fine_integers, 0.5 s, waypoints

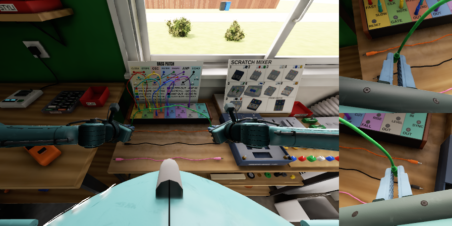R 423 -192 134, 64 19 -74, 41 -90 12, 9. L 431 179 130, 66 -18 -73, -39 -91 -13, 9. Base. Head 0 46. Camera 109 0 559, 70 0 -72, 0 -100 0
42252,-19218,13402,-28164,-6794,-11078,936,43114,17914,12952,28260,-6452,11350,935,0,0,0,-11,8016

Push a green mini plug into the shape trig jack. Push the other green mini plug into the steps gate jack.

50728,-10755,13341,-27303,-4471,-12753,7,53856,15371,10840,27120,-3789,13237,30,-7,2,0,-8,8000
